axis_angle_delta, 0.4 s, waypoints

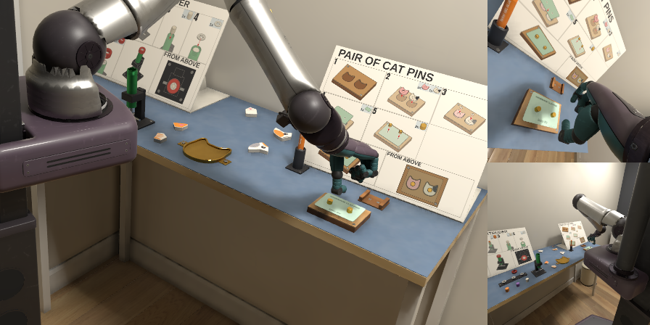R 554 -250 76, 14 -23 -96, 99 6 13, 24, tips 16 20 108, 16 75 108, 7 43 74, -10 41 64, -22 39 58. Base. Camera -332 -904 675, 59 66 -47, 78 -61 11

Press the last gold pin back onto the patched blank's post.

position: -1.5 0.7 4.0; rotation: -0.47 -0.88 0.01 17.7; gripper: 2.7; thumb: -0.1 -0.3 -0.1; index: 0.0 0.2 -0.1; middle: 0.0 0.0 0.0; ring: 0.0 -0.1 0.1; little: 0.0 0.0 0.1
base: 0.0 -0.1 0.0
